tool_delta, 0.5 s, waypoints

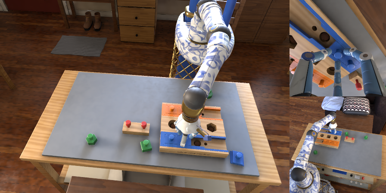R 172 766 440, 3 100 1, -99 3 -16, 37, tips 0 -27 147, 23 13 146, -23 13 147. Base. Camera 843, 0 76 65, 100 -1 0

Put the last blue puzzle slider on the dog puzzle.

R509480473499501479501t500500500i500500500m499500500 B500500500
